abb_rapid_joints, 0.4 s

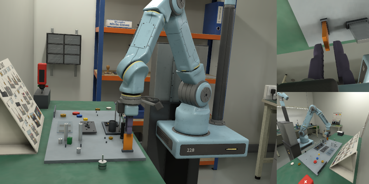R joints 63 26 14 119 -21 42 37, 327 -334 88, 0 0 -100, -100 0 0, 16. Torso joints 497. Base. Camera 1244 -527 383, -96 23 -18, 22 97 6
MoveAbsJ [62.7,25.7,14.2,118.9,-21.2,42.4,37.2], vmax, fine, tool0;
g_MoveTo 16.0;
Set_torso [496.6];
Set_base [0.0,0.0,0.0];

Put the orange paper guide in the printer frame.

MoveAbsJ [63.4,27.5,15.0,119.9,-22.4,39.5,39.8], vmax, fine, tool0;
Set_torso [495.8];
Set_base [-0.2,-0.1,0.0];
